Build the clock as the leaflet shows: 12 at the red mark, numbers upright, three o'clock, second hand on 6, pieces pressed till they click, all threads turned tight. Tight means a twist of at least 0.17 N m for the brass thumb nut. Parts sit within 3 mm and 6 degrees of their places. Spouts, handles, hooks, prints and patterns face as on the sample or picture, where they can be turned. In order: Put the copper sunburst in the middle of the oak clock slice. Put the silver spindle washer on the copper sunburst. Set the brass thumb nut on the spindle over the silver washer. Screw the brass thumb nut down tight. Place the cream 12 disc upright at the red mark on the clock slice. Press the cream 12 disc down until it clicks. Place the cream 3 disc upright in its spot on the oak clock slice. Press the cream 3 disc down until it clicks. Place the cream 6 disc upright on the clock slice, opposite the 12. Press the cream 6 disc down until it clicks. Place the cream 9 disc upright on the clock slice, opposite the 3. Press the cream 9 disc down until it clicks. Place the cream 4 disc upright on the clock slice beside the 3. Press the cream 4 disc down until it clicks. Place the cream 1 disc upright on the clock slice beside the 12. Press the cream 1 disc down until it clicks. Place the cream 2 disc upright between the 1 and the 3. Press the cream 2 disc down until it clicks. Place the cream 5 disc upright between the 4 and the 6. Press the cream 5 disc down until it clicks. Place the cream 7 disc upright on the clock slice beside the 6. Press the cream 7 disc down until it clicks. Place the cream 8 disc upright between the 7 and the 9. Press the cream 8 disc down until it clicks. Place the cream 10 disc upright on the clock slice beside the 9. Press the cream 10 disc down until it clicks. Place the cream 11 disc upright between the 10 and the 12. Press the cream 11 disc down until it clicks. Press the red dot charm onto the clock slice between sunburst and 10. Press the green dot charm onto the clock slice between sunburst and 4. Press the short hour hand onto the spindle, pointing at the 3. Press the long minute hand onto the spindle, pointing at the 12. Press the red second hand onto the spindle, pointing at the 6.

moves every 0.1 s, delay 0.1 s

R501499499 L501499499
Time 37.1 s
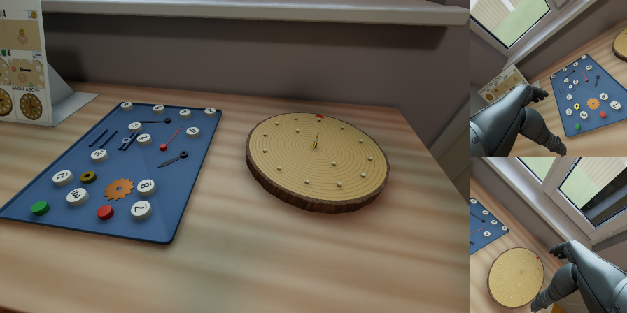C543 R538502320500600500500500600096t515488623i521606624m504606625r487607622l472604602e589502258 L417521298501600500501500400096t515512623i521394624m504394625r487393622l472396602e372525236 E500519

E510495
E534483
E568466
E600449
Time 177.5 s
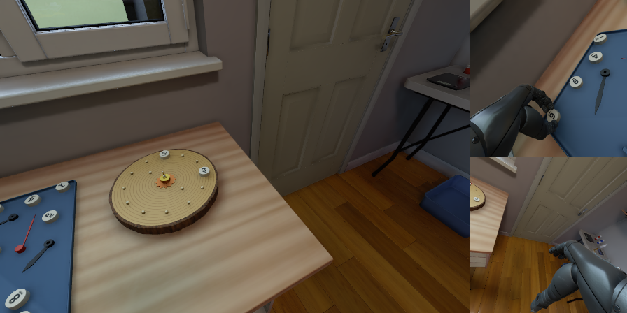C541 R595530273500600501504499600096t515488623i521606624m504606625r487607622l472604602e634542221 L319613317500600500504500400022t515471624i524434625m506433625r490459559l479459554e360559229 E503529

hold
L501499500
L504499499500502500500
L507499498500504500500
L510500497500509500500
L512500497500516500500
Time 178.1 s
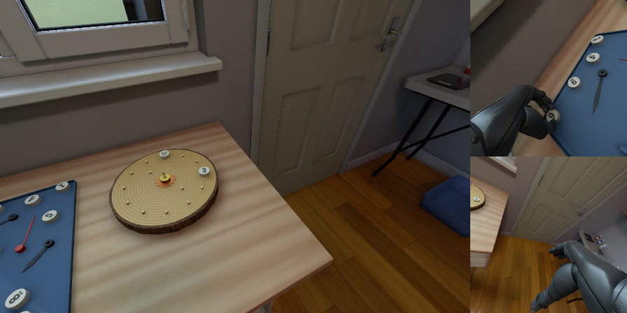C541 R595530273500600501504499600096t515488623i521606624m504606625r487607622l472604602e634542221 L321613316500600500500500400018t516467624i523436625m506433625r490459559l479459554e360559228 E503529

L513501497500522500500m500502500
L512501497500526500500t500499500i500501500
L509501498500522500500
L507501499500515499500
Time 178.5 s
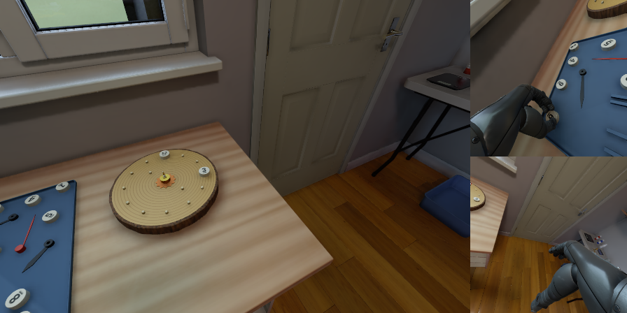C541 R595530273500600501504499600096t515488623i521606624m504606625r487607622l472604602e634542221 L325613315500600500470500405016t515466624i523437625m506434625r490459559l479459554e361559232 E503529

L504501499500508499500t500500499i500499500m500501500
L502500500499503500500t500505500i500495500m500497500r500500502l501501502
L501500500t500511501i501491501m500494500r501502504l501502503
L501499500t500513502i501490501m500492501r500501506l500501502
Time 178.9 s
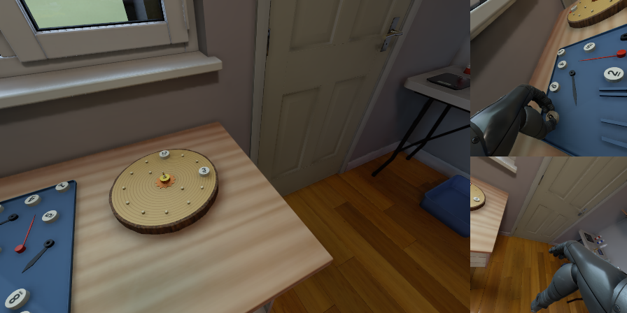C541 R595530273500600501504499600096t515488623i521606624m504606625r487607622l472604602e634542221 L327613315500600500461500408017t515467623i523436625m506434625r490459559l479459554e361560234 E503529

L500497499t500512501l500500502
L500496500i500497500r500500502l500500502
L500496500t500502500r500500502
Lt500499500r500500501l500500502
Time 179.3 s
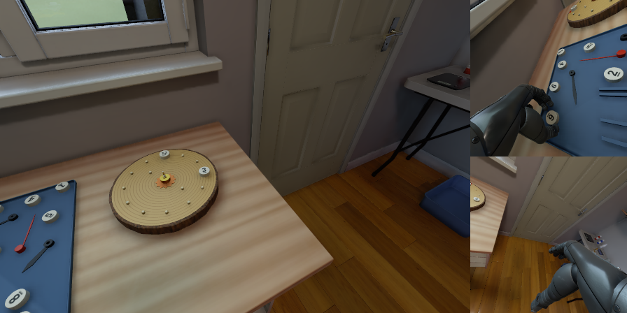C541 R595530273500600501504499600096t515488623i521606624m504606625r487607622l472604602e634542221 L327613315500600500461500408039t515481625i524427626m506427626r490460565l479460557e361560234 E503529

hold
Ll500500501
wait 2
L501497500
L501495500500499500500
L501494500500495500500
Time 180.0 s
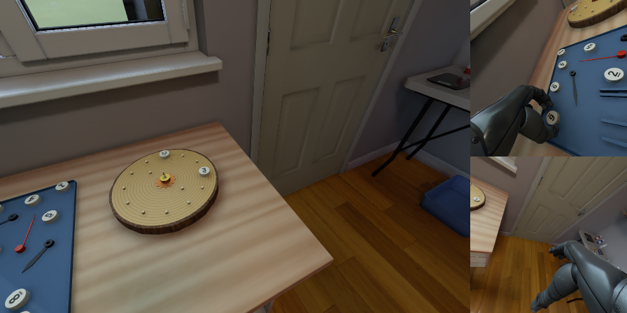C541 R595530273500600501504499600096t515488623i521606624m504606625r487607622l472604602e634542221 L327612315500600500461500408038t515480625i524427626m506426626r490460566l478461559e361560234 E503529

L501493500500489500500
L501494499500480500500
L501496499500472500500
L501497499500466500500
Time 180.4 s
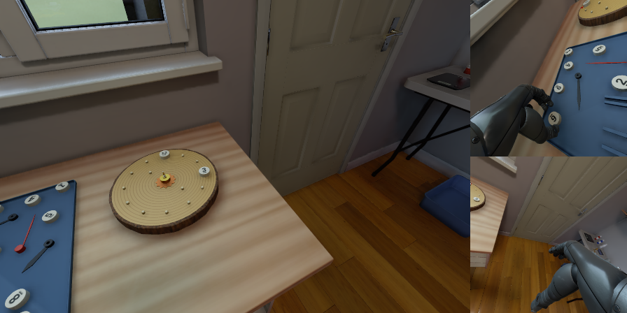C541 R595530273500600501504499600096t515488623i521606624m504606625r487607622l472604602e634542221 L327610315500600500476500403038t515480625i524427625m506426626r490460566l478461559e360558229 E503529

L501497500501462500500
L501498501501460500500
L501498501500460500500
L501498501500459500500e500500498
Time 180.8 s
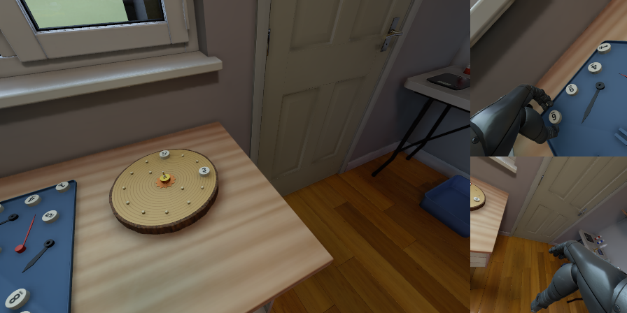C541 R595530273500600501504499600096t515488623i521606624m504606625r487607622l472604602e634542221 L327610315500600500527500404038t515480625i524427625m506426626r490460566l478461559e360556219 E503529

L500498500500458500500
L500498500500458500500
L500499500500458501500
L501499501500462501500
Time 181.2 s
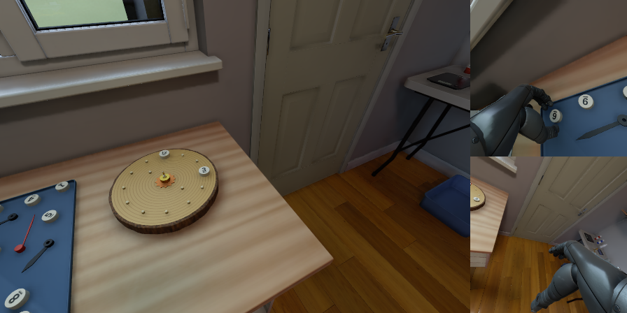C541 R595529273500600501504499600096t515488623i521606624m504606625r487607622l472604602e634542221 L327609315501600500575500434038t515480625i524427625m506426626r490460566l478461559e360556221 E503529

L500499501500465500500
L500500500500473500500
L501501500499481500500
L501502500499490500500
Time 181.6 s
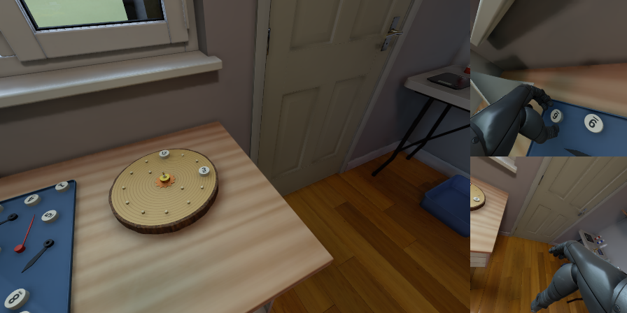C541 R595529273500600501504499600096t515488623i521606624m504606625r487607622l472604602e634542221 L327609315500600501597500477038t515480625i524427625m506426626r490460566l478461559e360558230 E503529

L500502500
L500502499500500500500
hold
hold
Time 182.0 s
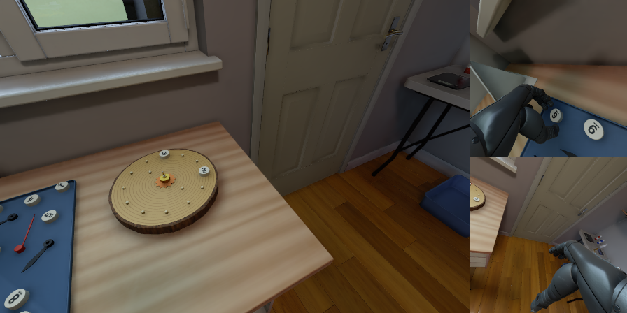C541 R595529273500600501504499600096t515488623i521606624m504606625r487607622l472604602e634542221 L327610315500600500599500486038t515480625i524427625m506426626r490460566l478461559e361559232 E503529

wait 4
L500498500
hold
L498498501
L497499502
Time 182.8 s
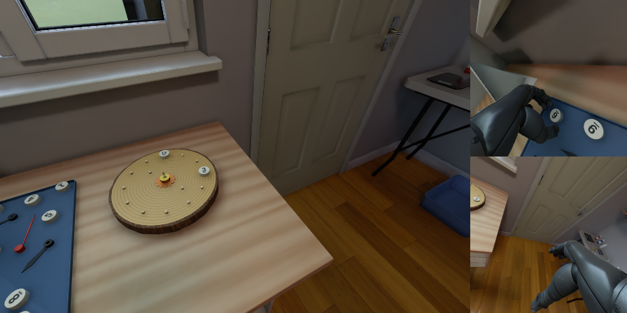C541 R595529273500600501504499600096t515488623i521606624m504606625r487607622l472604602e634542221 L327610315500600500599500485038t515480625i524427625m506426626r490460566l478461559e361559232 E503529

L497499502
L499500501500499500500
hold
hold
